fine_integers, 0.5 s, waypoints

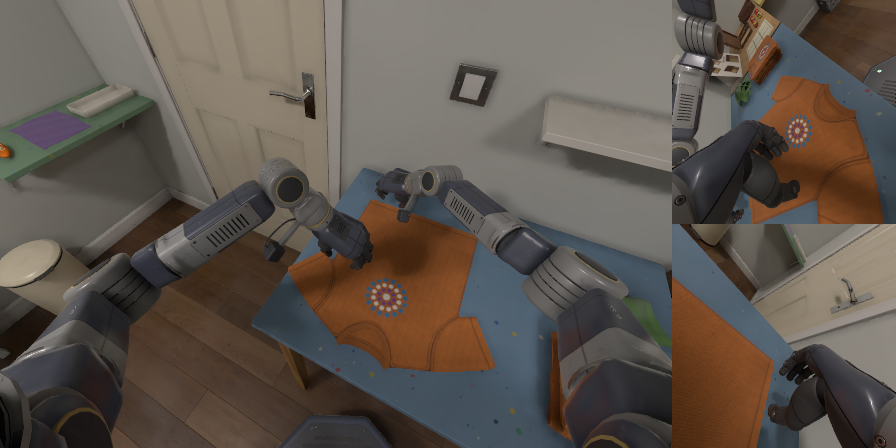R 721 -143 853, 34 -17 -93, 59 80 8, 45, tips 15 17 124, 21 77 125, 4 77 125, -12 77 122, -27 79 109. L 456 3 936, 26 3 -96, 33 94 12, 44, tips 15 -17 124, 21 -77 125, 4 -77 125, -12 -78 122, -28 -79 109. Base. Camera 112 3 1460, 64 2 -77, 4 -100 0
72088,-14262,85270,8836,26105,-677,4451,1515,1719,12444,2099,7674,12494,407,7667,12496,-1242,7743,12176,-2725,7896,10923,45599,274,93611,5118,28352,1050,4434,1479,-1721,12410,2093,-7655,12520,412,-7657,12517,-1240,-7763,12167,-2761,-7909,10906,0,0,0

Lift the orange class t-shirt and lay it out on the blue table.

72089,-14261,85274,8837,26107,-673,4470,1452,1644,12359,2095,7593,12511,406,7660,12500,-1246,7771,12171,-2720,7884,10925,37949,2046,88268,6998,30645,17,4436,1450,-1657,12394,2090,-7671,12522,414,-7672,12521,-1243,-7792,12162,-2720,-7886,10926,2,4,0
